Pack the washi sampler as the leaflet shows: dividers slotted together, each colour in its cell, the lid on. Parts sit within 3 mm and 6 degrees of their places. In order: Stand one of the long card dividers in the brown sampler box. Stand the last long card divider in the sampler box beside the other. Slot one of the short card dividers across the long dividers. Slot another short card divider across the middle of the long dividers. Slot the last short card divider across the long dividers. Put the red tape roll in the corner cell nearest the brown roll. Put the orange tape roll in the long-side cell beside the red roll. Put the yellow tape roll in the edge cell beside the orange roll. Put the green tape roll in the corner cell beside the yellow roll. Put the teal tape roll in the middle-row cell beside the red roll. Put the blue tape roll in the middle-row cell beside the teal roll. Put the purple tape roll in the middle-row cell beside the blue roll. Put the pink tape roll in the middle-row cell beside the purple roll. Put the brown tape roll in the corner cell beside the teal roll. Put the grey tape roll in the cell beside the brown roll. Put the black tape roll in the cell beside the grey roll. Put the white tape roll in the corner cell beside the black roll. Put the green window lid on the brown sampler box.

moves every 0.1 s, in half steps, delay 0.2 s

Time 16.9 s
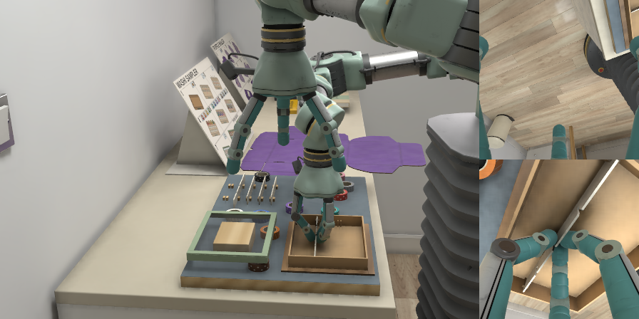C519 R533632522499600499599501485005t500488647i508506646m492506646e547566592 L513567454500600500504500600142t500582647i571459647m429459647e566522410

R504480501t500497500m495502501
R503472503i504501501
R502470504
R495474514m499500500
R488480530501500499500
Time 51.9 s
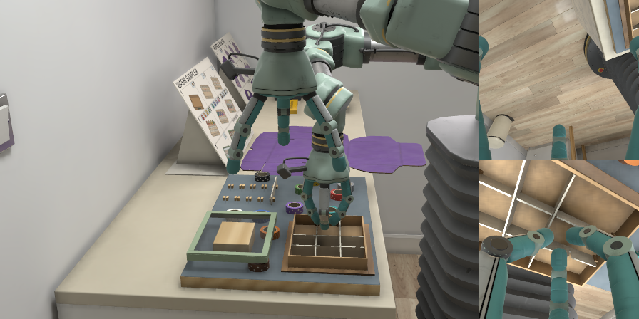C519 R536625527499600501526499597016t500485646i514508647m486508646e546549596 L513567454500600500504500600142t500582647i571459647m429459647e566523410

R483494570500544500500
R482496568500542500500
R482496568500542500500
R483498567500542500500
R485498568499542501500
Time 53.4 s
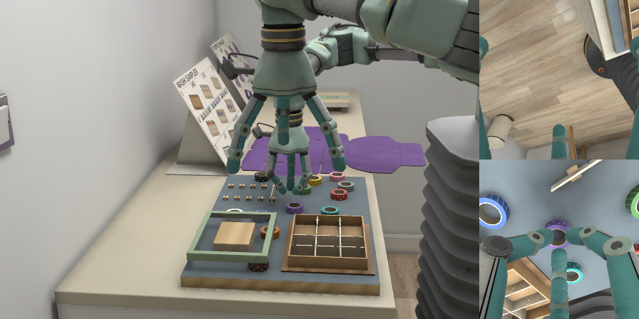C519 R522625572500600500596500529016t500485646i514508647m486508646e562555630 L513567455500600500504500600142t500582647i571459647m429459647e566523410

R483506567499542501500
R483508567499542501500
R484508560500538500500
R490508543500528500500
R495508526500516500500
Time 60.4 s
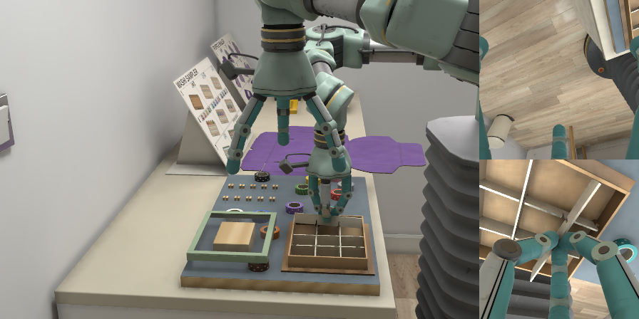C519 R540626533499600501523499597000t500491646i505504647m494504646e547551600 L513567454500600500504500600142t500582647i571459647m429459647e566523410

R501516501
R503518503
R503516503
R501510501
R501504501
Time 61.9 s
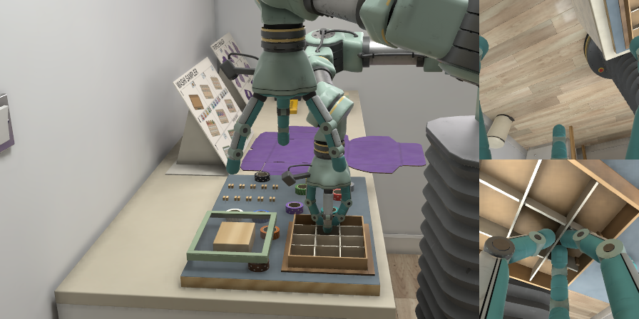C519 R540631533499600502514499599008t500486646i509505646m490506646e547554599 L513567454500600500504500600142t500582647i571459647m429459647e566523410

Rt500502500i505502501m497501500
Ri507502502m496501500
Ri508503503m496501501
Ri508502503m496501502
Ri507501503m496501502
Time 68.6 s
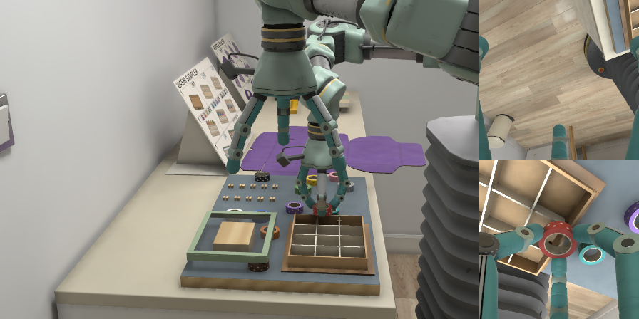C519 R536625537500600501515499599035t500474646i521512646m478513646e548550602 L513567454500600500504500600142t500582647i571459647m429459647e566523410

R459500389
R459500392i492495497m508495497
R467502413t500507497i490494496m509494496
R477504440t500508498i489494496m511493496
R491508469t500509497i489494495m511493495
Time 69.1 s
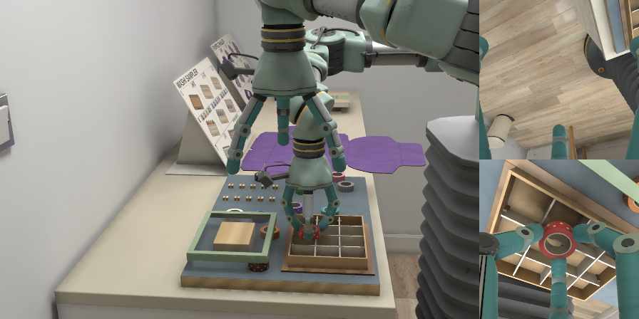C519 R527625511500600501515499599035t500473646i521512646m478512646e544551576 L513567454500600500504500600142t500582647i571459647m429459647e566523410

R497512489t500506498i493496497m508496497
R501510499
hold
hold
hold
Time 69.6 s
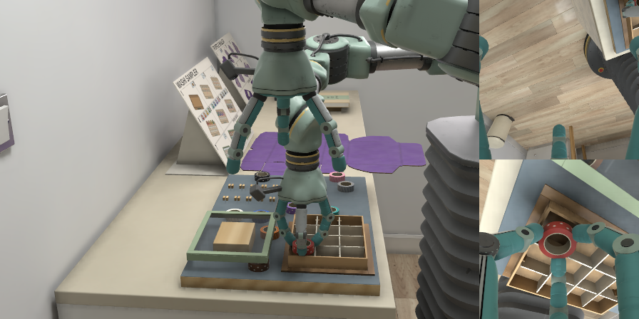C519 R524628505500600500515500599034t500473646i521512646m478512646e544553571 L513567455500600500504500600142t500582647i571459647m429459647e566523410

Lt500501500i501500500m499500500
Lt500507497i506496497m494496497
Lt500516490i515491491m485491491
Lt500523484i520488485m480488485
Lt500520484i518490485m482490485
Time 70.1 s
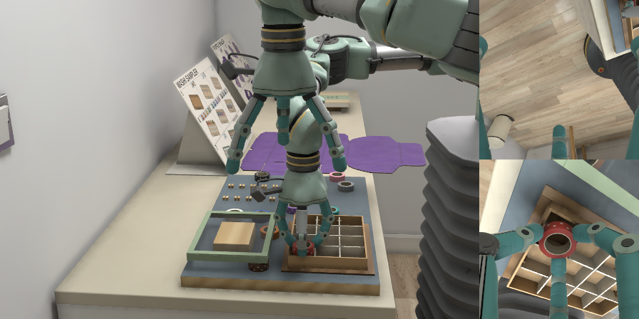C519 R524628505500600500515500599034t500473646i521512646m478512646e544553571 L513567454500600500504500600142t500586645i574457645m426457645e566523410

hold
Lt500504495
hold
Li501499499m499499499
Rt500503499i496497498m505497498 L502500507t500499501i499501501m501501501
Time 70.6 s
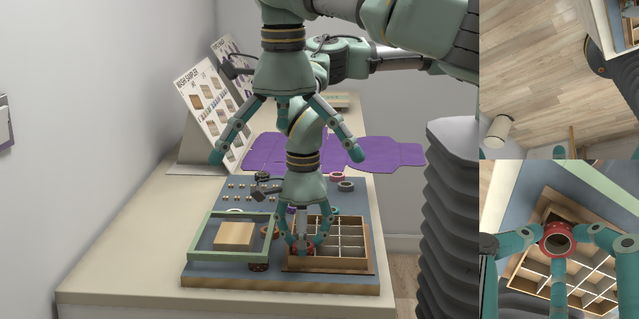C519 R524628505500600500515500599034t500473646i521512646m478512646e544553571 L513567454500600500504500600142t500609627i594446629m406446629e566523410

R500498503t500501500i499499500m501500500 L499504516t500493505i490506508m510506508
Rt500499500i501501500m499501500 L495516534500502500500t500498502i498501502m502501502
Rt500498500i502502500m498501500 L487536560t500490507i488507509m512507509
R503496503t500496500i503502500m497502500 L482554580500504500500t500501500i502499498m498499498
R503490503t500494500i506504500m494503500 L480564591
R504484507i506503500m495503500 L478566592500504500500
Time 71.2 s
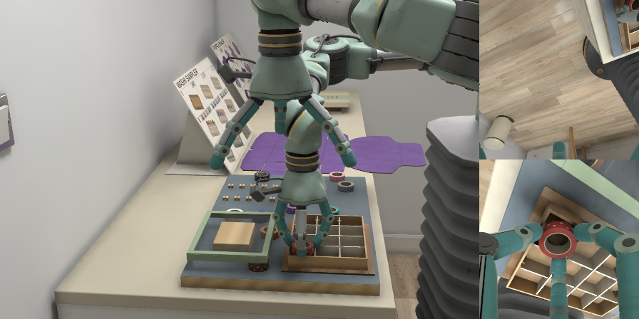C519 R524628505500600500515500599039t500471646i523513646m476513646e544553571 L511572461500600500505500600142t500601633i587450636m413450636e561526415

R510482518i505503500 L478568592
R519486538m498502500 L478570592501504501500i501499499m499499499
R533488567m499501500 L478570592500504503500
R543488591 L480572594500504503500
R549488605 L480574594500504500500
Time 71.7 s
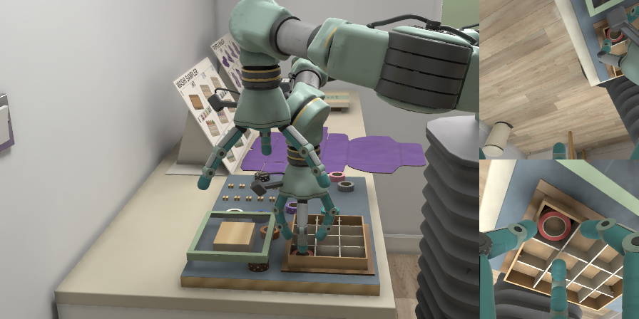C519 R526625509500600500515500599052t500466646i529517646m471517646e544551578 L505588482501600500508500600142t500605631i591448632m409448632e550535430

R549488608 L480574594500504500500
R549492605 L478572592501504501500
R549494605 L477572591501504501500
R549494605 L478570590501504501500
R549494605 L478570590
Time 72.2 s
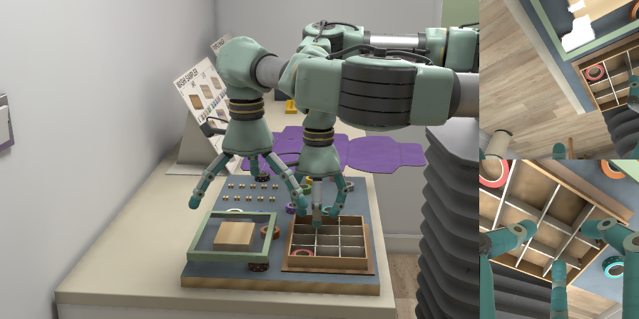C519 R536623533499600500515500599052t500466646i530517646m471517646e548548603 L499605503501600500511500599142t500605631i591447632m409447632e542546449

R551496603 L480568591500504503500
R546500594 L481568584500504503500
R536502573 L487568563
R524502545 L492558537
L498536514501502501500
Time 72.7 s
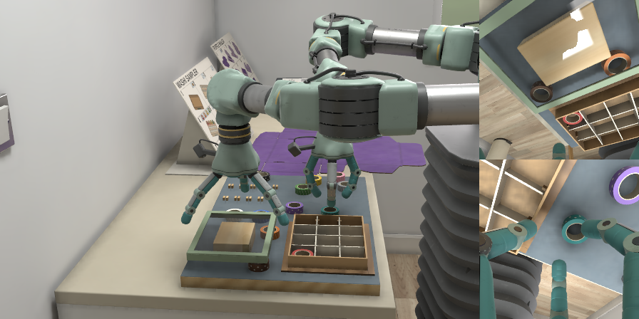C519 R546623556499600500515501599052t500466646i530517646m471517646e558547624 L494621523501600500514500599142t500605631i591447632m409447632e540556471

hold
hold
hold
hold
hold
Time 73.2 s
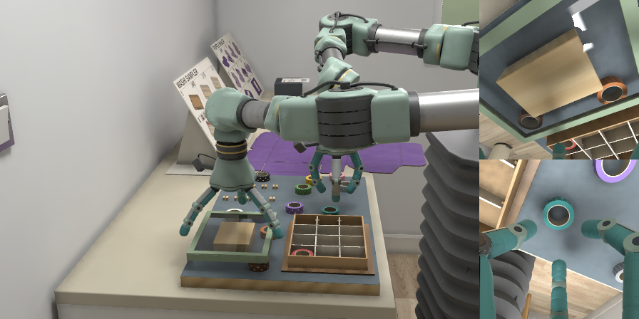C519 R548624560500600500515500599052t500466646i530517646m471517646e560547627 L493628526500600500515500599142t500605631i591447632m409447632e540560474

hold
L504494496
R501498496
hold
hold
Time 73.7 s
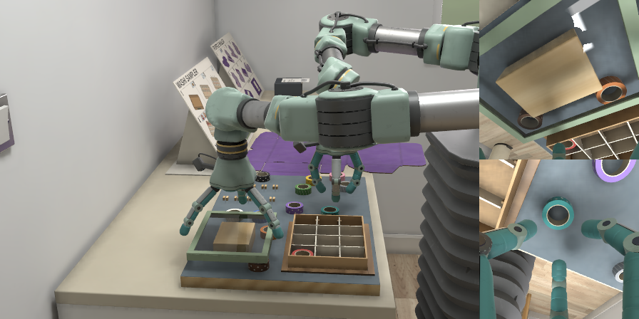C519 R548624560500600500515500599052t500466646i530517646m471517646e560547627 L493628526500600500515500599142t500605631i591447632m409447632e540559474

hold
L504516498t500493505i495503503m505503503
L504532498t500486510i489506508m511506508e502532516
L504532498t500487510i490506508m510506508e503532514
L503514497500498500500t500489508i491505507m509505507
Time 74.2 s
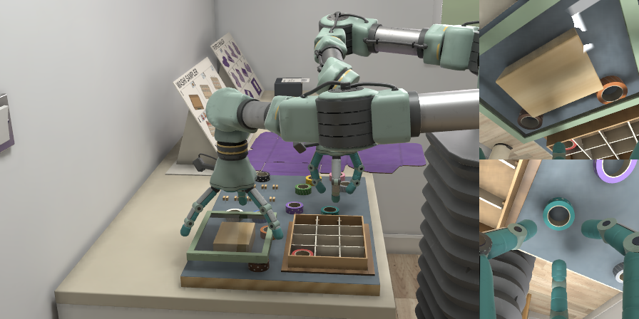C519 R548624560500600500515500599052t500466646i530517646m471517646e560547626 L493630526500600500515500599142t500599635i587450635m413450635e540561474

L503502497t500502498i498501501m502501501
Lt500500499i494503503m507503503
L503502497t500498500i492504504m508504504
Lt500496502
hold
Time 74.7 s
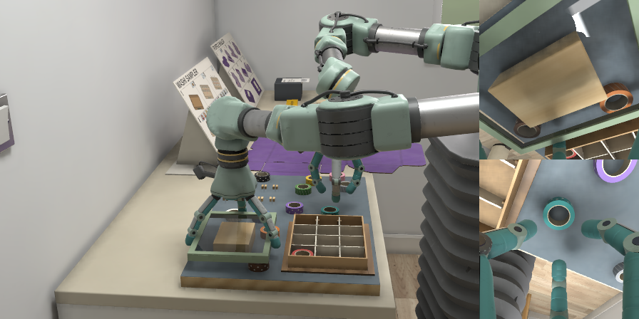C519 R548624560500600500515500599052t500466646i530517646m471517646e560547626 L493632526500600500514500599142t500594638i583453638m417453638e540563475

L503500497500500500500i493502504
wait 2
L503494497
L503486497
L503474497
L504466498i494502503
L504464498
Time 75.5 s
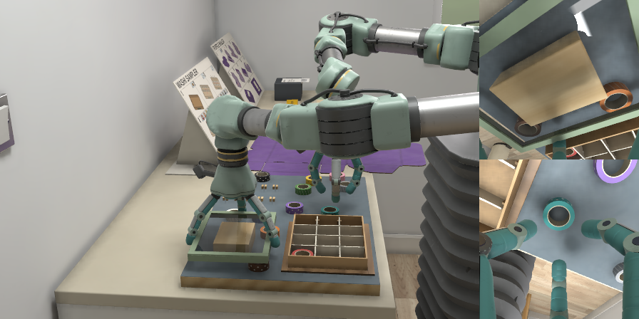C519 R548624560500600500515500599052t500466646i530517646m471517646e560547626 L493631526500600499514501599142t500594639i582453639m418453638e540562474

L504468498
L503476497
hold
hold
hold
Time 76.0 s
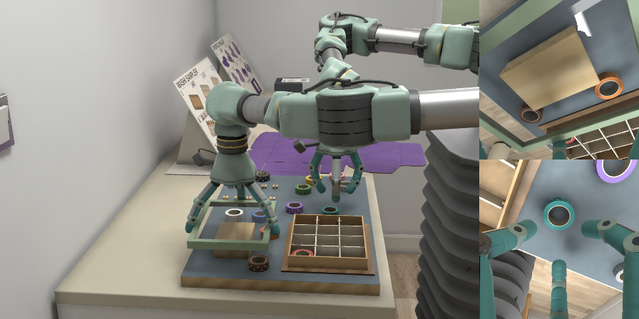C519 R548624560500600500515500599052t500466646i530517646m471517646e560547626 L493625526500600500514500599142t500594639i582453639m418453638e540558474

L505494486
R501496496 L509490467
R493492490500496500500 L514484433
R478486482500492500500 L519478405
R454486467500486500500 L520474386
R431488454500482500500 L523474383
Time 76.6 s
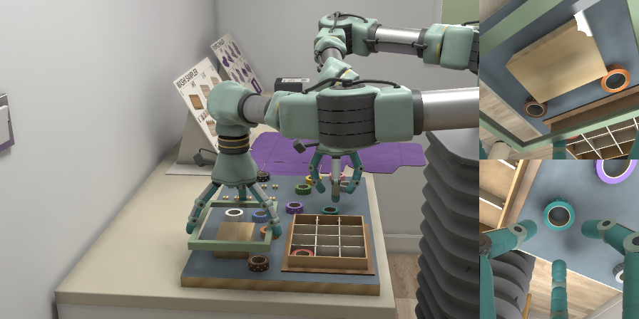C519 R547624559500600500514500599052t500466646i530517646m471517646e559547626 L494624521500600500514500599142t500594639i582453639m418453638e540557467

R417492445500478500500 L523476383e519490393
R412496444500478500500 L524474385e524490396
R414500443500476500500 L524474385e530492399
R415504444500476503500 L524472385e534484406
R415508444500476503500 L524474385e537482411
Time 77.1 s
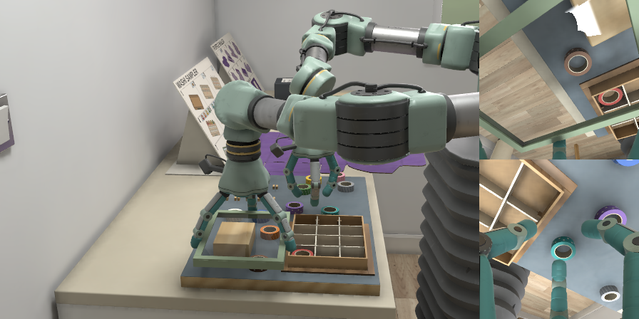C519 R530622548501600500498500600052t500466646i530517646m470517646e551545611 L499618493500600500514500599142t500594639i582453639m418453638e545553436

R417512448500478503500 L524474385e542482416
R434514459499482501500 L523472386e545486418
R457516473499488501500 L521474391
R480522486 L518476415t500496502i495502502
R494536497 L516488443
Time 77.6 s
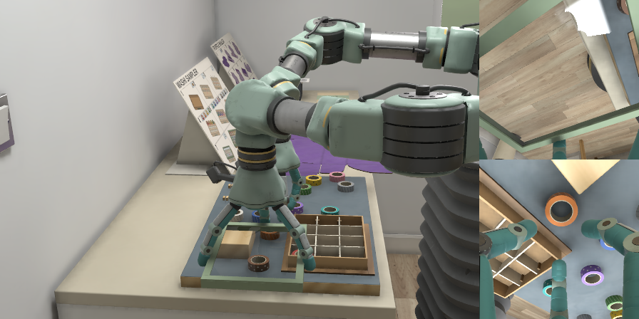C519 R512625536501600500481500598052t500466646i530517646m470517646e546547595 L505613466500600500514500599142t500594639i582453639m418453638e556549415

R500528503 L509492473
hold
hold
hold
hold
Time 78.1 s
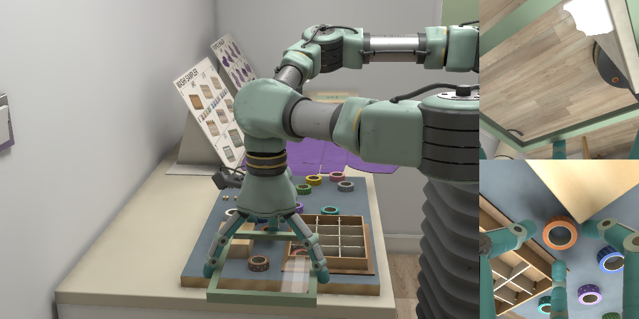C519 R510630535500600500480500598052t500466646i530517646m470517646e546551593 L507611456500600500514500599142t500593639i582453638m418453638e560548410

hold
hold
R504496504 L502496504
hold
L502496504
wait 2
